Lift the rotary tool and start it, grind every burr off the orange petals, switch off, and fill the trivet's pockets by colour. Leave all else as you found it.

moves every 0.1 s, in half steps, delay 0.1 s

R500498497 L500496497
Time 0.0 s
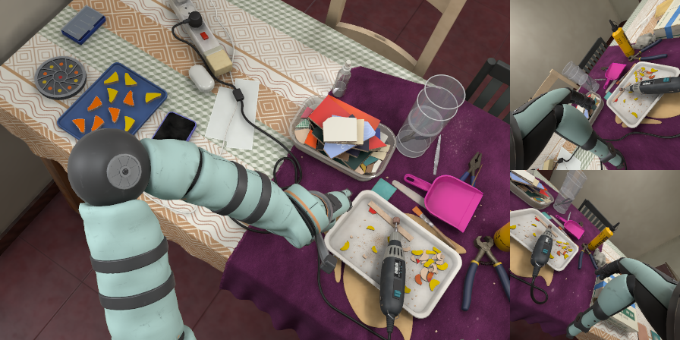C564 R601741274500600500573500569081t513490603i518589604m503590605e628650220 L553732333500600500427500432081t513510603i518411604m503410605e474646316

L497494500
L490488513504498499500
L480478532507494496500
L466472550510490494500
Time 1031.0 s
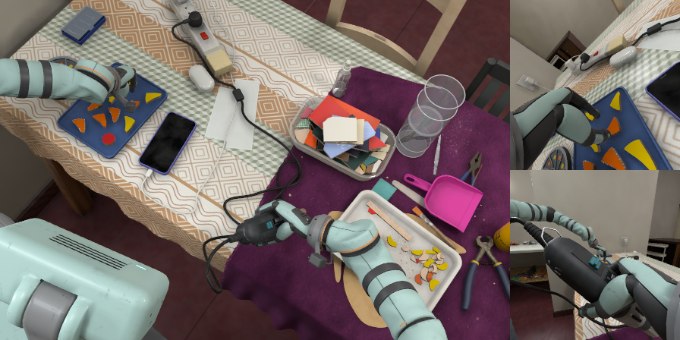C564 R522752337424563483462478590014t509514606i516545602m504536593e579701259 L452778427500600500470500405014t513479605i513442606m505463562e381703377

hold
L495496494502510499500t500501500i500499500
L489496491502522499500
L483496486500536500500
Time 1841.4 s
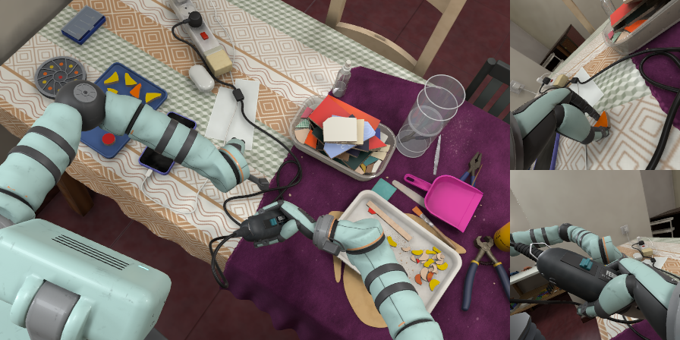C564 R522749336412537470465492593013t512514606i521547604m505533591e579708261 L514787388500600500489500401006t512474605i513447606m505463557e442718381

L499494498500530500500
L497494497500544500500
L497494497500554500500
L497496497499558498500
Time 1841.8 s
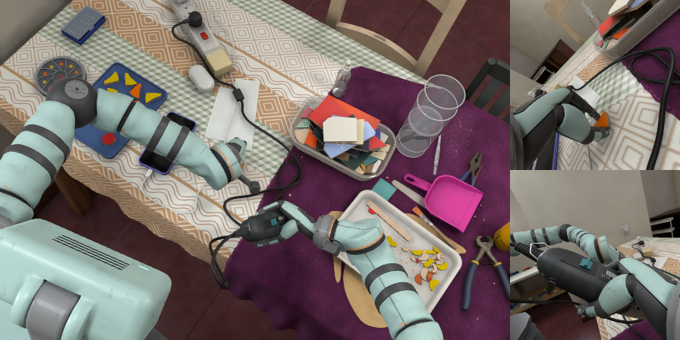C564 R522749336412537470465492593013t512514606i521547604m505533591e579708260 L514786387500600500463500407006t513474605i513447606m505463557e435718383

L497496497499560498500e461492510
L497498497500560500500
L497498497500560500500
L499496498500558500500
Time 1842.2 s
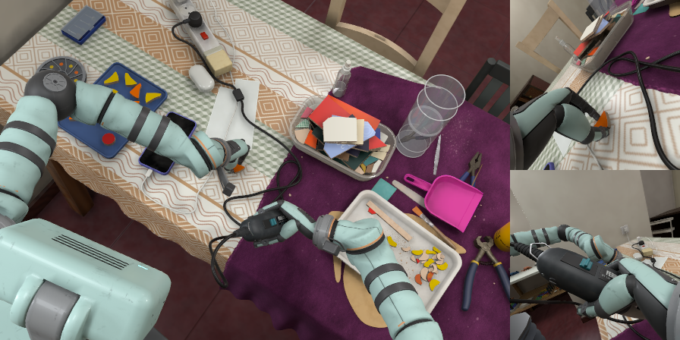C564 R522749336412537470465492593013t512514606i521547604m505533591e579709260 L514787387500600500426500433006t513474605i513447606m505463557e426716385

L499496498500558500500
L497496497500560500500
L496496495498560501500
L497496497498560501500
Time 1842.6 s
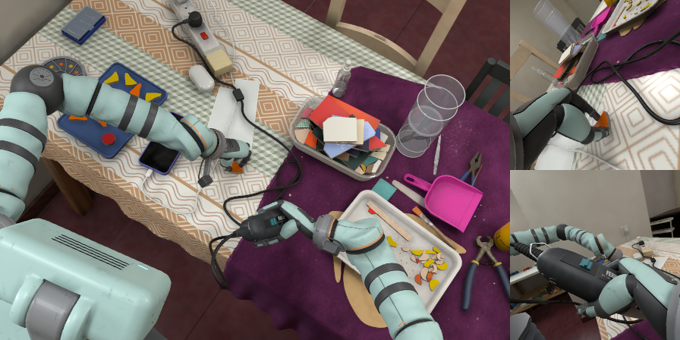C564 R522749336412537470465492593013t512514606i521547604m505533591e579709260 L513787387499600500404499471006t512474605i513447606m505463557e423713386

L500496497499560498500
L500496497500560497500
L499496496502560499500
L498496494500562500500
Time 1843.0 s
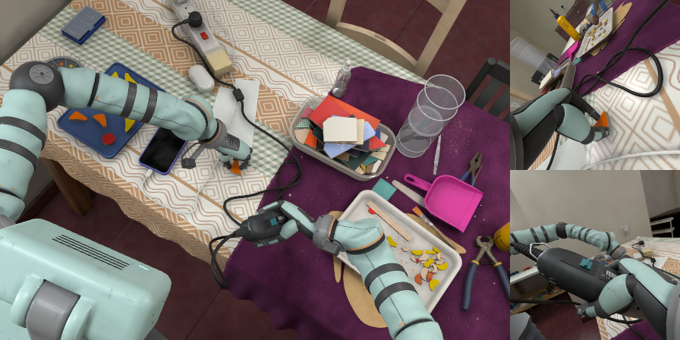C564 R522749336412537470465492593013t512514606i521547604m505533591e579709260 L514786387500600500401500516006t512474605i513447606m505463557e424715385

L498496494500562500500
L499498493500560500500
L498498494500560500500
L498496494500560500500
